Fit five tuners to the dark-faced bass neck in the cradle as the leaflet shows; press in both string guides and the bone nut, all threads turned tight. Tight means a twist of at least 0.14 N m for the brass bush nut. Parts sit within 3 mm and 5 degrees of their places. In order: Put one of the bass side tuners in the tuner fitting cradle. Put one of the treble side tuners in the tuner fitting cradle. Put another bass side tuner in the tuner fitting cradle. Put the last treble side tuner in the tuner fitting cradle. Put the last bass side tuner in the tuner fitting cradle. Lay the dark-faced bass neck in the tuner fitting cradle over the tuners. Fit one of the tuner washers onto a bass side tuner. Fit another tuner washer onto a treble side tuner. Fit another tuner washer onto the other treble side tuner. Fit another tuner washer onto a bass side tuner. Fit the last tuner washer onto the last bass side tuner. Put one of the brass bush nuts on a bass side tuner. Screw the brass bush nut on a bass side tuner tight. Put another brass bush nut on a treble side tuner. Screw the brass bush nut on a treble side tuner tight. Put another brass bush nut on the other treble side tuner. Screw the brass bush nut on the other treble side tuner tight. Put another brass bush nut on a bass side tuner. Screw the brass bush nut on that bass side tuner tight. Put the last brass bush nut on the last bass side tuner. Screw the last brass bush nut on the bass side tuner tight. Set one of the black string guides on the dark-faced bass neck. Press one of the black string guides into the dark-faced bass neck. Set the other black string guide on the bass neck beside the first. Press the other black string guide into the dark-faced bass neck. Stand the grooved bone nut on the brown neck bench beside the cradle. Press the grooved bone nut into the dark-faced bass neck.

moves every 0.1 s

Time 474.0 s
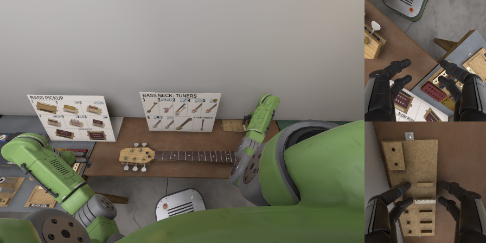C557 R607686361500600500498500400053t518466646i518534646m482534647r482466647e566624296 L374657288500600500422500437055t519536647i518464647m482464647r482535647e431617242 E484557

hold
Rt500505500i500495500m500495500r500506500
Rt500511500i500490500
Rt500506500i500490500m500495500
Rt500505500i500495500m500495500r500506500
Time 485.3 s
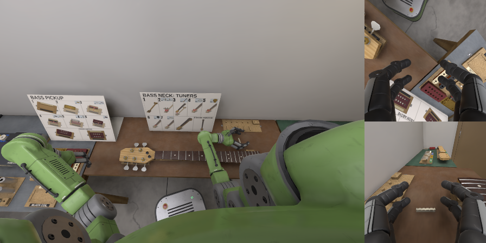C557 R590678338596524512512499401062t518461646i518539647m482539647r482460646e541639258 L374657288500600500422500437055t519536647i518464647m482464647r482535647e431617242 E484557

R503499500499500514500
R504498499497500520500
R505498499497500524500
R506498500497500527500
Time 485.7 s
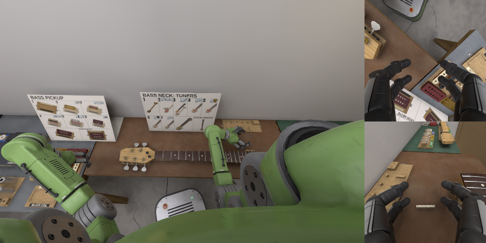C557 R591679338584553510512499401062t518461646i518539647m482539647r482460646e541638255 L374657288500600500422500437055t519536647i518464647m482464647r482535647e431617242 E484557

R507499500496500530500
R507499501496500532500
R507500501496500533500
R507500501496500532500
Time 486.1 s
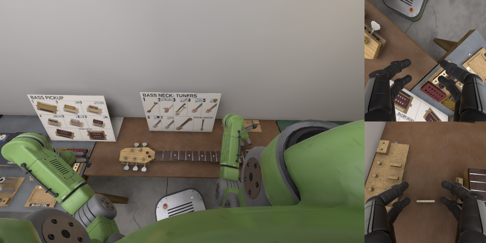C557 R593679338557582506512499401062t518461646i518539647m482539647r482460646e542636259 L374657289500600500422500437055t519536647i518464647m482464647r482535647e431617242 E484557

R506502500497500531500
R506502500497501529500
R505502499497501527500
R504501500498500523500
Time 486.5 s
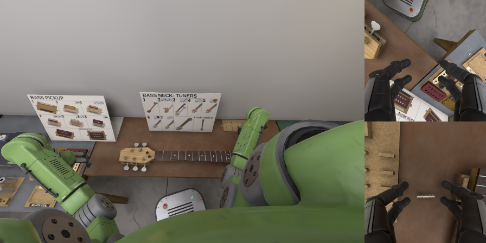C557 R594681338513599501512500401062t518461646i518539647m482539647r482460646e548633270 L374657288500600500422500437055t519536647i518464647m482464647r482535647e431617242 E484557

R503502500498500518500
R502501499499500510500
hold
hold
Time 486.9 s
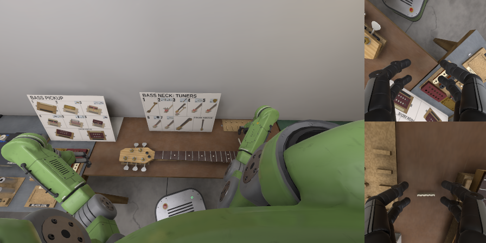C557 R594682338500600500512500401062t518461646i518539647m482539647r482460646e552631274 L374657288500600500422500437055t519536647i518464647m482464647r482535647e430617242 E484557

hold
R500499499
R500499499
hold
hold
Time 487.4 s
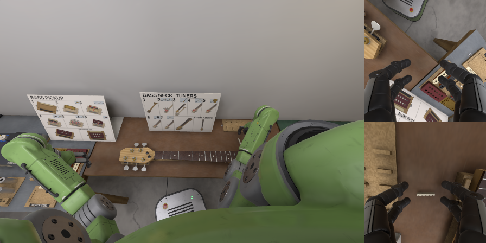C557 R594681338501600500512500401062t518461646i518539647m482539647r482460646e552631274 L374657288500600500422500437055t519536647i518464647m482464647r482535647e431617242 E484557

R500486499
R500473499
R500469499
R499474499499500501500
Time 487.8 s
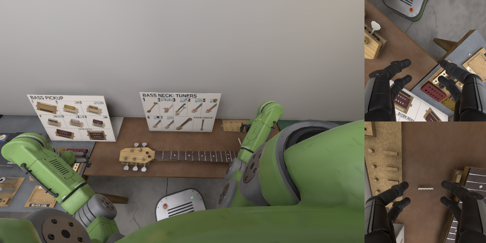C557 R594671338501600501512501401062t518461646i518539647m482539647r482460646e553629275 L374657288500600500422500437055t519536647i518464647m482464647r482535647e431617242 E484557

R500484500
R500494500
hold
hold
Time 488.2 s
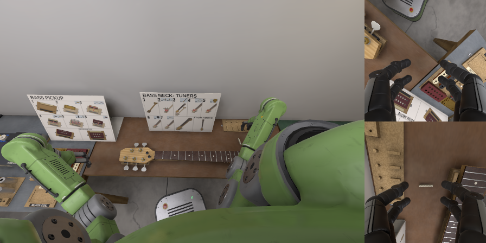C557 R594669339500600500512500401062t518461646i518539647m482539647r482460646e553627276 L374657288500600500422500437055t519536647i518464647m482464647r482535647e430617242 E484557

hold
Rt500495501i500505501m500505501r500495501
Rt500485503i500516503m500516503r500484503
Rt500474502i500527502m500527502r500473502
Rt500475500i500529499m500528499r500472499
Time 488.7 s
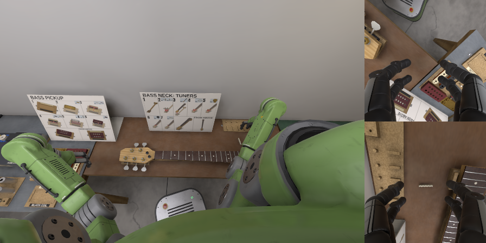C557 R594669339500600500512500401093t518445649i518554650m482554650r482445649e554627276 L374657288500600500422500437055t519536647i518464647m482464647r482535647e431617242 E484557

Rt500481497i500520497m500520497r500481497
hold
hold
Rt500498500
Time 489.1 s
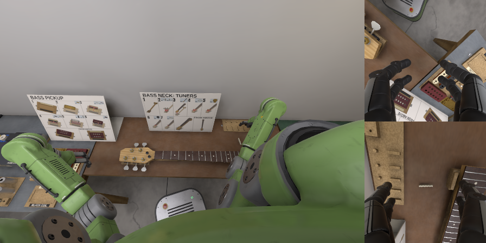C557 R594669339500600500512500401126t518427647i518574647m482574647r482427647e554627276 L374657288500600500422500437055t519536647i518464647m482464647r482535647e431617242 E484557

hold
Rt500506500i500497500m500497500r500503500
R500501498500503500500t500512500i500492500m500492500r500509500
R500502498500506500500t500511500i500488500m500489500r500512500
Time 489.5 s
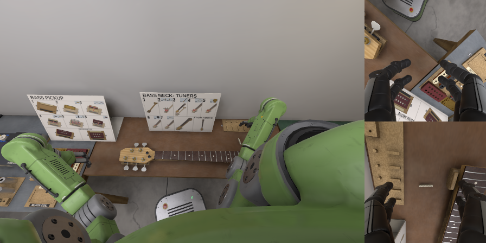C557 R594669339500600500512500401126t518430647i518572647m482572647r482428647e553627276 L374657288500600500422500437055t519536647i518464647m482464647r482535647e431617242 E484557

R500502499500508500500t500509500i500489500m500489500r500511500
R499502499500508500500t500506500i500489500m500490500r500511500
R499502499500507500500t500505500i500489500m500490500r500511500
R499502499500508500500t500505500i500489500m500490500r500511500
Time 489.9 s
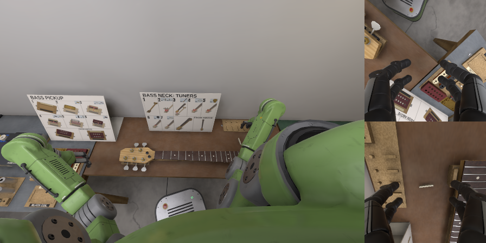C557 R594670338500600499499499400097t518442647i518556647m482557647r482445647e553628276 L374657288500600500422500437055t519536647i518464647m482464647r482535647e431617242 E484557

R499502499501510500500t500506500i500489500m500490500r500511500
R499503499501511500500t500507499i500489496m500489498r500511495
R499503499500512500500t500508500i500489492m500489495r500512491
R498504499500513500500t500508500i500488486m500488489r500512485
